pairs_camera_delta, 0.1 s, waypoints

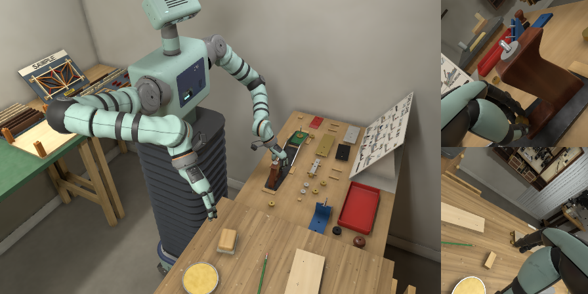R -44 147 869, 5 77 64, 52 52 -68, 81, tips 13 -10 103, 18 89 104, 3 90 105. L 264 90 1504, 5 77 63, -86 -29 42, 7, tips 12 -29 104, 20 -49 105, 5 -47 105. Base. Camera 1081, -5 -77 -63

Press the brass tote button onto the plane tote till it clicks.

R: position x=+0 y=+0 z=+0 | L: position x=+0 y=+1 z=+1 rotation rx=+0.1 ry=+0.0 rz=+0.2 grip=-7 thumb thumb_x=+0 thumb_y=-8 thumb_z=-2 index index_x=-1 index_y=+5 index_z=-2 middle middle_x=+0 middle_y=+5 middle_z=-2 | base forward=+0 left=-1 turn_left=+0.0
